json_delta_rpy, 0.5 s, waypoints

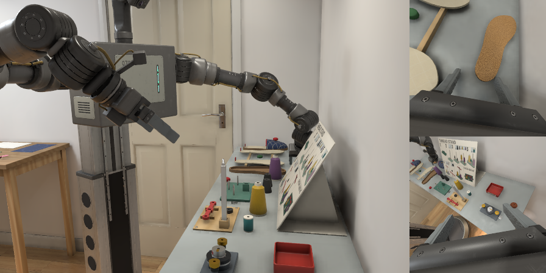R 555 -325 345, 22 71 -67, 94 -34 -5, 110. L 392 743 18, -31 58 -76, 88 47 0, 76. Base. Camera 1089 -825 464, -62 76 -18, 78 63 -3

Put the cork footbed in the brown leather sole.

{"right": {"position": {"x": 0.3, "y": 0.5, "z": -0.1}}, "left": {"position": {"x": -4.7, "y": 22.9, "z": 23.9}, "rotation": {"roll": 0.6, "pitch": 0.1, "yaw": -1.6}}}
